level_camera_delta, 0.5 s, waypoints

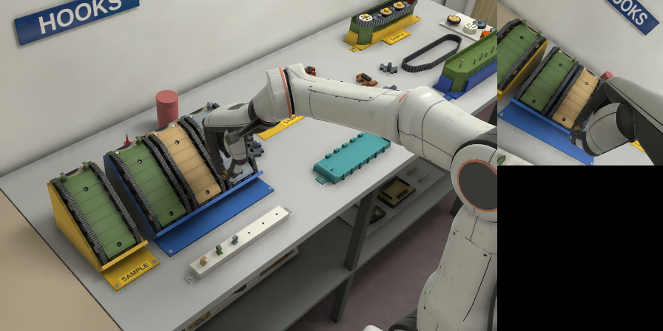R 0 823 894, 2 100 -3, -66 3 75, 0, tips 21 51 177, 22 82 178, 9 62 103, -14 57 91, -30 55 82. Camera 1773, 4 67 74, 100 -6 0

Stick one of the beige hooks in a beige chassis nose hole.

R417448607493503493500t500502500i500500501m500500500r500500500l500500500
